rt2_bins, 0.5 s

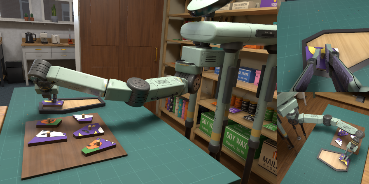R 887 -22 72, 0 -76 -65, -100 0 0, 11. Base. Camera 710 969 393, -22 -93 -29, -98 22 5

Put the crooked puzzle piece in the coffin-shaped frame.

0 129 129 119 128 128 128 254 128 128 128
